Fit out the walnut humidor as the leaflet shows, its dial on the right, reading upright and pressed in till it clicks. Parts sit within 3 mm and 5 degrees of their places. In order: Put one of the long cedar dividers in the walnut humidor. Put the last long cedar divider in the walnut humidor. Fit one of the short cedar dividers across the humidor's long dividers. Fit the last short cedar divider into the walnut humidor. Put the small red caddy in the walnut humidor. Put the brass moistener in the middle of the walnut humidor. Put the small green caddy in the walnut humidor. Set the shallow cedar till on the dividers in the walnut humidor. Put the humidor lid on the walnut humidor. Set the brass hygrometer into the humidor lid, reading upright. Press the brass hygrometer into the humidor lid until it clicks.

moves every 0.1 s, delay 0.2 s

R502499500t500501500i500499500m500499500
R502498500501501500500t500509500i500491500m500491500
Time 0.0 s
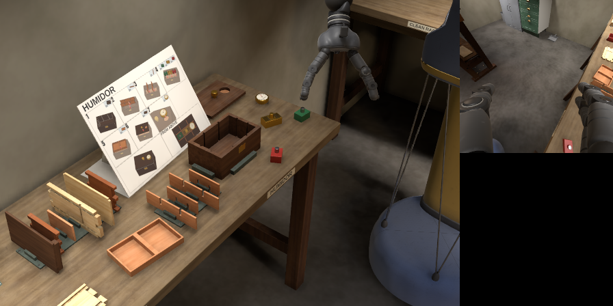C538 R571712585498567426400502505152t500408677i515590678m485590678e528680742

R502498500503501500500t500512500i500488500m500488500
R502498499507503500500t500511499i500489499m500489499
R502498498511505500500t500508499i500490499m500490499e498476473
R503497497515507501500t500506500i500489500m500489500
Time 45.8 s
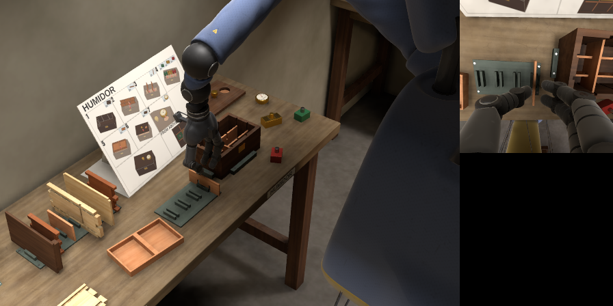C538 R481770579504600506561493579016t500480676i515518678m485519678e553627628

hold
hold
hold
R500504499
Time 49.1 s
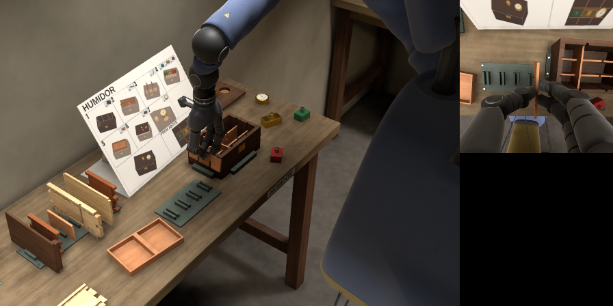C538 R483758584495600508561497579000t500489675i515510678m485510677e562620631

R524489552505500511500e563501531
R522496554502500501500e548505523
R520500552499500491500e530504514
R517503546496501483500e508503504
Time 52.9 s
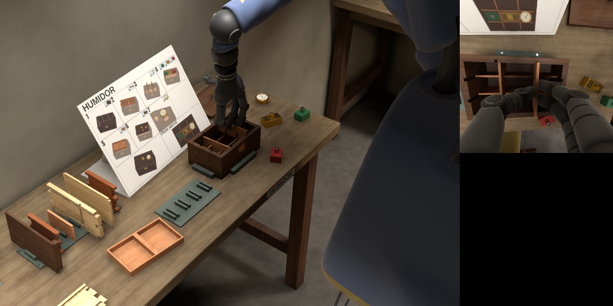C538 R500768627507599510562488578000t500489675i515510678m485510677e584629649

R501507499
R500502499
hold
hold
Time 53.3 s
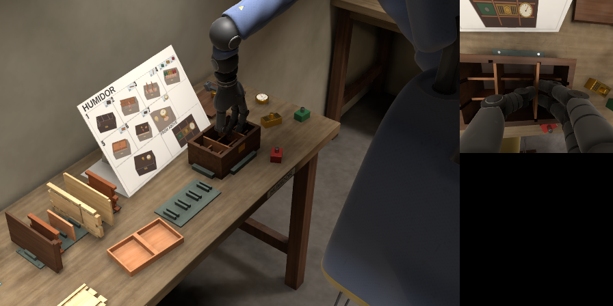C538 R501773627507599510562488578000t500489675i515510678m485510677e583632650

hold
Rt500517492i500485494m500486494
Rt500499500i500499500m500499500
Rt500499500i500501500m500501500
Rt500498500i500503500m500503500
Rt500498499i500503499m500503499
Rt500495500i500507500m500505500
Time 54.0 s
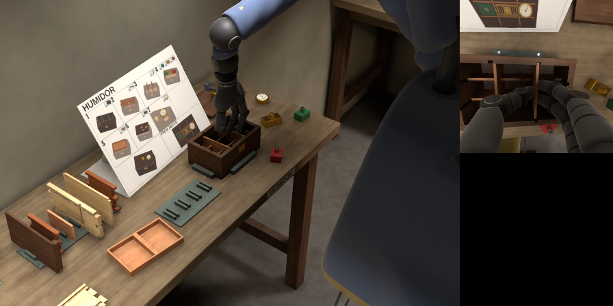C538 R500773627507599510562488578003t500487676i515511678m485512678e583633650

Rt500494500m500505500
Rt500496501
hold
hold
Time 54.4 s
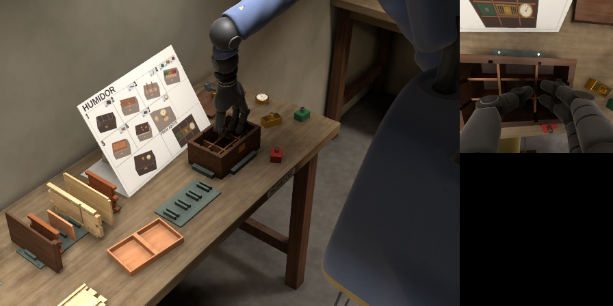C538 R500773627507599510562488578014t500481676i515518678m485517678e583633650

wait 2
R500496499
R500491499
R499485495500499500500
R497480490499499501500e502489496
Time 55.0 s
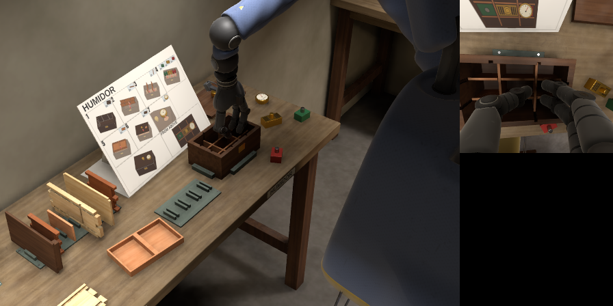C538 R500773627507599510562488578015t500481676i515519678m485518678e583632650

R493482481498499501500
R488490471496500502500
R486497467496500502500t500499500
R487500471496499502500
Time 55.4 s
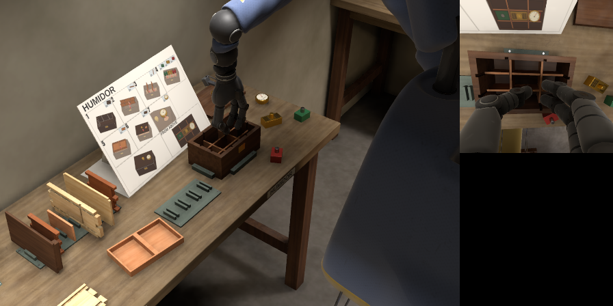C538 R499766621505600508561491579015t500481676i515519678m485518678e584628648

R491501478497499502500
R496503486
R499503493
hold
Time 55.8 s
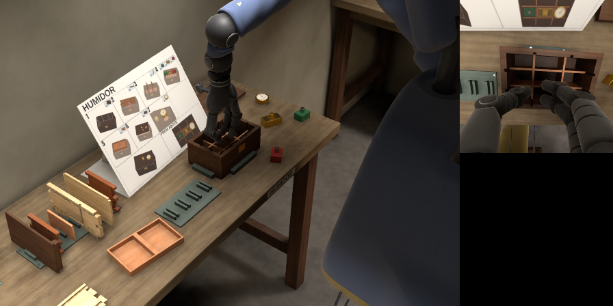C538 R494767611502600503560496580016t500480676i515519678m485518678e580630647

hold
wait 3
R500494499t500499500i500501500m500501501
R501489499500501501500
R505482499502504504500
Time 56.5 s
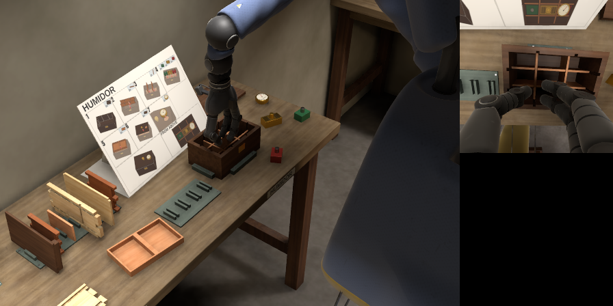C538 R494767610502600503560496580016t500480676i515519678m485518678e579631647

R511478499503508507500
R521483499505515513500e541493514
R530491500506522518500e549500518
R538496501505528520500e555507521
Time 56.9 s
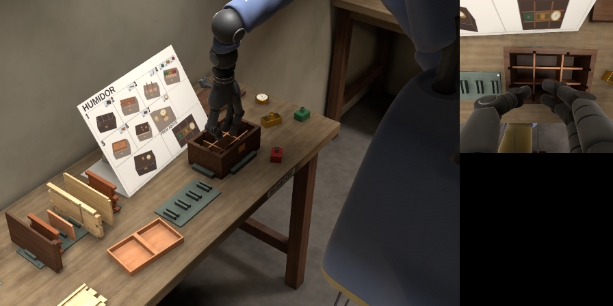C538 R495761610497600505565498576018t500479676i515520678m485519678e586628649

R542497502502531518500e554510520
R545498502497533512500e547509515
R545500503492534504500e540506510
R541503503488532494500e528504507
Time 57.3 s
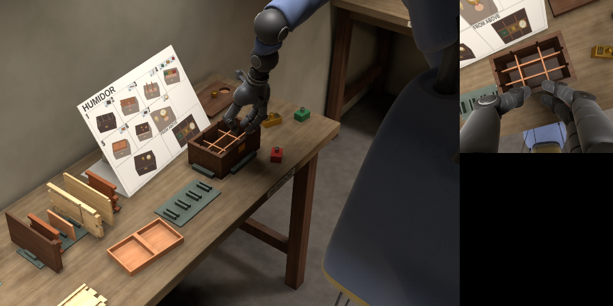C538 R510759612475595517587514547018t500479676i515520678m485519678e607628656

R536505503486529486500e516505505
R529507503486524483500e505506503
R522510502487518483500
R514514501491511487500
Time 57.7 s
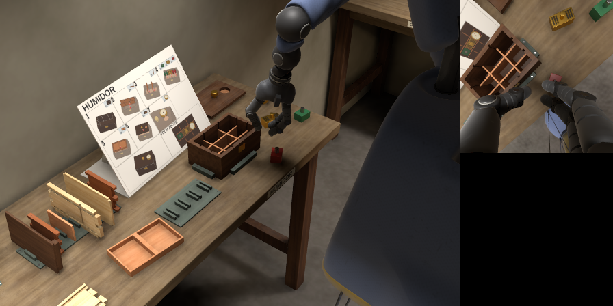C538 R528760613486598512599514501018t500479676i515520678m485519678e619630659

R507519500495506492500
R503518499498503496500
R501512499500501498500
R500506498
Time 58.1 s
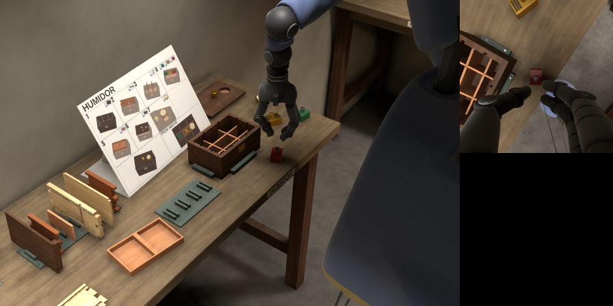C538 R535766614504600499598495482018t500479676i515520678m485519678e617634660

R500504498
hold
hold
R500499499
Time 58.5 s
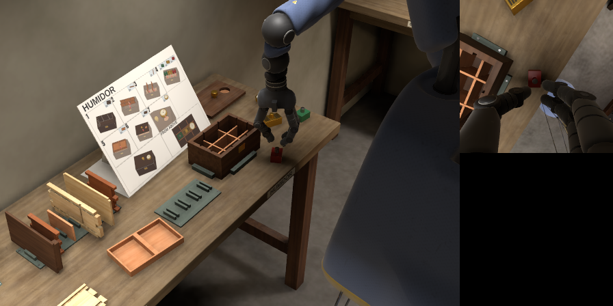C538 R535771614506600499598494481018t500479676i515520678m485519678e615637661

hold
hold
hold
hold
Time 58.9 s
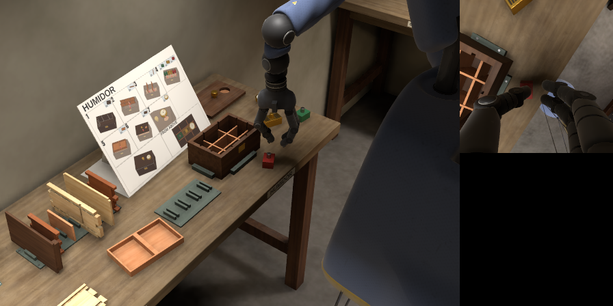C538 R535771614506600499598494481018t500479676i515520678m485519678e615637661

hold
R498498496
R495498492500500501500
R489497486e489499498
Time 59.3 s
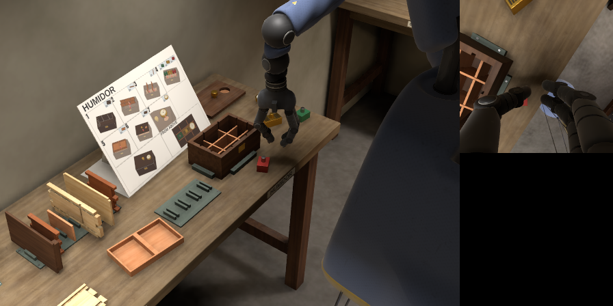C538 R535771614506600499598494481018t500479676i515520678m485519678e615637661

R485496482501500501500e482497496
R482496480501500502500e480497495
R483497480
R486498484500501502500
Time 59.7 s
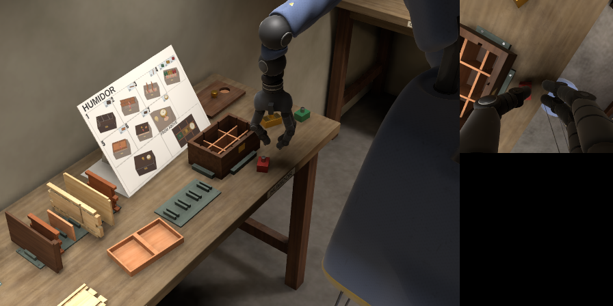C538 R531770610505600499598495481018t500479676i515520678m485519678e609636660

R491499489
R496501494
R499502497
hold
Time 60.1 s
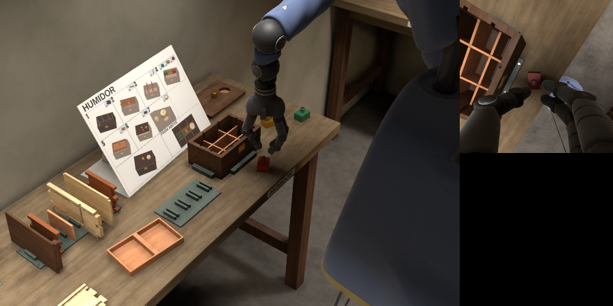C538 R525770604503600500598497480018t500479676i515520678m485519678e603636658

hold
hold
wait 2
R500502498
R499506498500501500500
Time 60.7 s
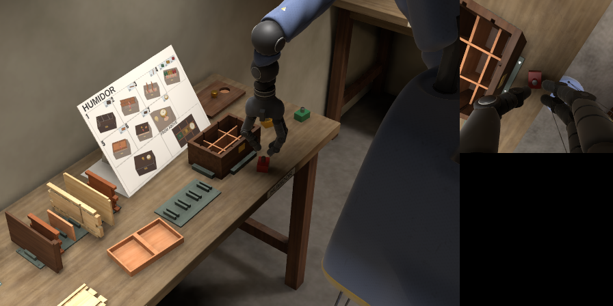C538 R525771603503600499598497480018t500479676i515520678m485519678e602636658

R499513497500502500500
R499517497500502500500
R499517498
R499514498e496510502
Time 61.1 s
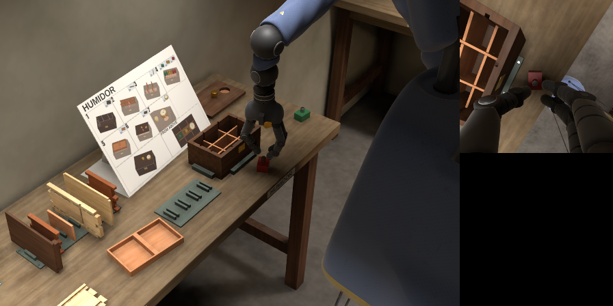C538 R525775603503600499598497478018t500479676i515520678m485519678e601639658

R500510498e498506501
R500505498
R500502499
hold
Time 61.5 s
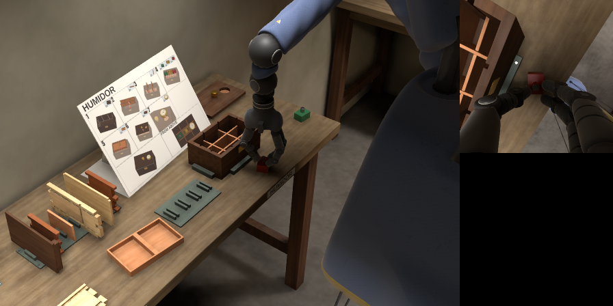C538 R524781602503600499597497478018t500479676i515520678m485519678e598643659

hold
hold
Rt500505500i500495500m500494500
hold
Rt500505500i500494500m500494500
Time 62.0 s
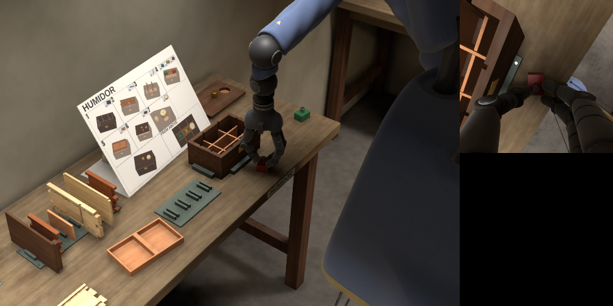C538 R524781603503600499597497478018t500479676i515520678m485519679e598643659

Rt500505500i500494499
Rt500501500i500494500m500499499
Rt500503499i500497499m500495498
Rt500505498i500496498m500494498
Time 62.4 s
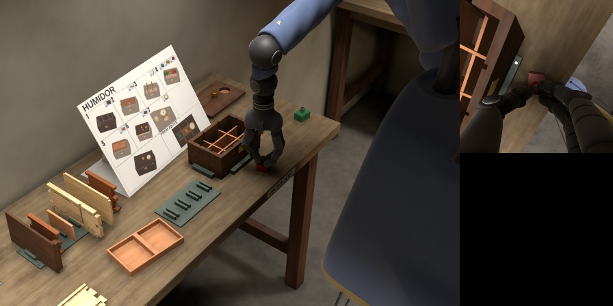C538 R524781603503600499597497478008t500483677i515514678m485514679e598643659

Rt500507497i500495497m500494498
Rt500508497i500494498
Ri500493498m500497499
Rt500508497i500492497m500497499
